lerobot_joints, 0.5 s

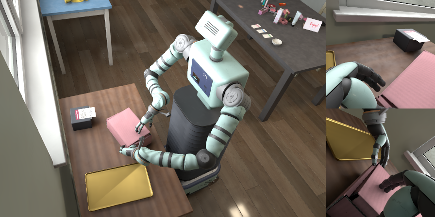R joints 35 23 -57 119 37 -111 97, 397 -14 101, 9 1 -100, 98 18 9, 71, tips 13 1 106, 18 83 106, 3 86 105. L joints 52 38 -59 74 111 -44 35, 520 46 83, -39 -68 -62, -92 31 24, 41, tips 12 -13 104, 18 -66 105, 3 -66 105. Torso joints 277. Base. Camera 799 774 1302, -36 -55 -75, -88 46 8
{"right_j1.pos": 35.2, "right_j2.pos": 22.8, "right_j3.pos": -57.1, "right_j4.pos": 118.7, "right_j5.pos": 37.1, "right_j6.pos": -110.9, "right_j7.pos": 97.2, "right_grip.pos": 88, "right_thumb_x.pos": 12.9, "right_thumb_y.pos": 0.7, "right_thumb_z.pos": 105.6, "right_index_x.pos": 17.8, "right_index_y.pos": 82.6, "right_index_z.pos": 105.5, "right_middle_x.pos": 3.3, "right_middle_y.pos": 85.8, "right_middle_z.pos": 105.2, "left_j1.pos": 51.8, "left_j2.pos": 38.4, "left_j3.pos": -59.1, "left_j4.pos": 74.2, "left_j5.pos": 111.3, "left_j6.pos": -43.6, "left_j7.pos": 35.1, "left_grip.pos": 50, "left_thumb_x.pos": 12.0, "left_thumb_y.pos": -12.5, "left_thumb_z.pos": 104.2, "left_index_x.pos": 17.8, "left_index_y.pos": -65.5, "left_index_z.pos": 105.4, "left_middle_x.pos": 3.1, "left_middle_y.pos": -65.8, "left_middle_z.pos": 105.3, "t1.pos": 277.0, "forward.pos": 0.0, "left.pos": 0.0, "turn_left.pos": 0.0}

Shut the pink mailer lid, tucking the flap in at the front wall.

{"right_j1.pos": 34.2, "right_j2.pos": 21.1, "right_j3.pos": -54.7, "right_j4.pos": 116.8, "right_j5.pos": 44.0, "right_j6.pos": -114.4, "right_j7.pos": 96.7, "right_grip.pos": 94, "right_thumb_x.pos": 13.0, "right_thumb_y.pos": -5.1, "right_thumb_z.pos": 104.6, "right_index_x.pos": 17.7, "right_index_y.pos": 83.8, "right_index_z.pos": 105.5, "right_middle_x.pos": 3.2, "right_middle_y.pos": 82.7, "right_middle_z.pos": 105.6, "left_j1.pos": 51.4, "left_j2.pos": 38.1, "left_j3.pos": -59.1, "left_j4.pos": 73.9, "left_j5.pos": 110.9, "left_j6.pos": -43.1, "left_j7.pos": 34.3, "left_grip.pos": 32, "left_thumb_x.pos": 4.1, "left_thumb_y.pos": -17.7, "left_thumb_z.pos": 104.2, "left_index_x.pos": 17.7, "left_index_y.pos": -64.9, "left_index_z.pos": 105.4, "left_middle_x.pos": 3.1, "left_middle_y.pos": -65.3, "left_middle_z.pos": 105.2, "t1.pos": 276.7, "forward.pos": -0.1, "left.pos": 0.0, "turn_left.pos": 0.0}
